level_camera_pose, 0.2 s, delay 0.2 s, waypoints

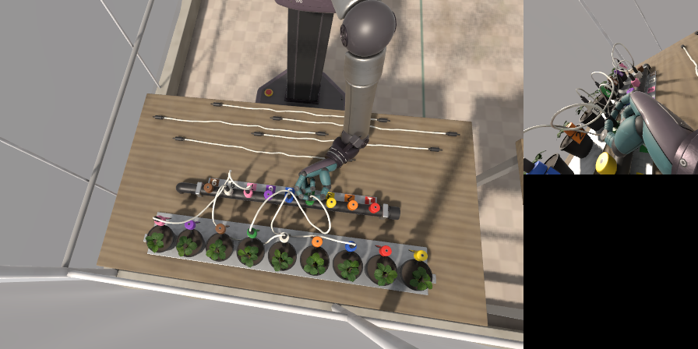R 79 837 193, -13 20 -97, -99 -12 11, 0, tips 23 40 105, 18 60 107, 6 46 62, -10 43 56, -22 42 51. Base. Camera 909, -7 95 32, 100 7 0
R520709298487520403401488511000t500500500i500500500m500500500r500500500l500500500 B500500500

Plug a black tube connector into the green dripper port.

R520713299461521410408487537000t500524480i507471478
